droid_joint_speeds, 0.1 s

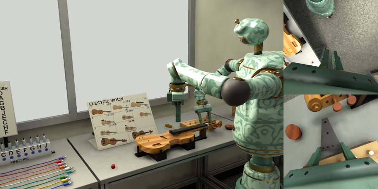R joints 82 85 -118 96 -89 69 -142, 274 -449 41, -22 36 -91, 86 51 0, 61. L joints 105 63 -88 114 140 -121 97, 419 299 314, 0 0 -100, -7 100 0, 13. Torso joints 370. Base. Camera 348 1404 684, 19 -95 -23, -98 -19 -3

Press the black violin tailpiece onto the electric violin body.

[0.00, 0.00, 0.00, 0.00, 0.00, 0.00, 0.00, 0.53, 0.00, 0.00, 0.00, 0.00, 0.00, 0.00, 0.00, 0.88, 0.000, 0.000, 0.000, 0.00]
